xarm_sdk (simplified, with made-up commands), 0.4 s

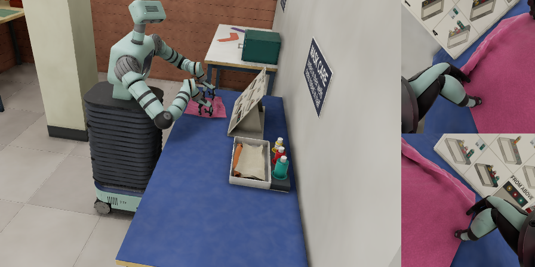R 474 -55 13, 0 10 -99, 100 -2 0, 28, tips 12 11 104, 13 68 105, 5 37 63. L 467 156 13, 0 -10 -99, -100 0 0, 27, tips 12 -11 105, 13 -65 106, 5 -36 62. Base. Camera 620 -1687 911, -8 84 -53, 99 14 7
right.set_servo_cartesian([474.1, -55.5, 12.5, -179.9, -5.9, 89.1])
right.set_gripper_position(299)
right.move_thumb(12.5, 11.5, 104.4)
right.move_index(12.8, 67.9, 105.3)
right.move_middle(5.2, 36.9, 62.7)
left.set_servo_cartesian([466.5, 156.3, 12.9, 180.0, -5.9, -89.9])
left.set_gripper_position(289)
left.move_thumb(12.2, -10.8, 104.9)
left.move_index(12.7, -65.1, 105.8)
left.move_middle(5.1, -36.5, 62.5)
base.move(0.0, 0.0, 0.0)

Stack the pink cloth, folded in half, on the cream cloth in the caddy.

right.set_servo_cartesian([474.2, -55.7, 6.1, -179.5, -5.7, 89.0])
right.set_gripper_position(0)
right.move_thumb(15.9, 50.2, 91.9)
right.move_index(16.8, 31.7, 93.7)
right.move_middle(5.2, 36.9, 58.0)
left.set_servo_cartesian([466.2, 156.3, 6.8, 179.5, -5.8, -89.8])
left.set_gripper_position(0)
left.move_thumb(16.1, -48.3, 93.0)
left.move_index(17.5, -30.0, 92.8)
left.move_middle(5.1, -36.5, 59.5)
